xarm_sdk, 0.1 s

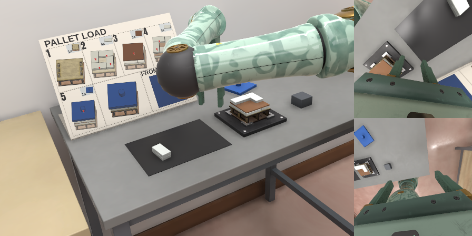R 425 -181 345, 0 0 -100, 0 -100 0, 110. L 439 327 93, 1 0 -100, 80 61 0, 44. Camera -325 794 539, 79 -37 -48, -47 -88 -9
right.set_servo_cartesian([425.2, -181.0, 345.2, -180.0, 0.1, 0.0])
right.set_gripper_position(850)
left.set_servo_cartesian([439.5, 327.1, 93.0, 179.8, 0.4, 127.3])
left.set_gripper_position(339)

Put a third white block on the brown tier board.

right.set_servo_cartesian([425.1, -180.9, 345.3, -180.0, 0.0, 0.0])
left.set_servo_cartesian([431.8, 380.4, 90.1, 179.8, -0.1, 145.8])
